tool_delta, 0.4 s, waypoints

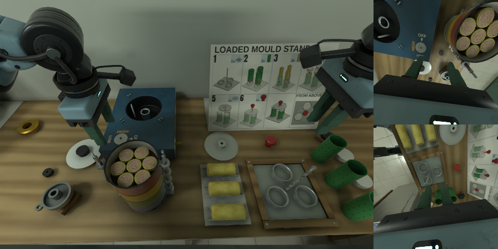R 268 262 224, 1 100 0, -2 0 100, 22. L -197 321 255, -2 100 -1, 3 -1 -100, 60. Base. Head 0 50. Camera 1320, 0 77 64, 100 0 0

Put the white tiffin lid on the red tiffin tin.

R500500500 L374456600501500500500 B500500500 E500500
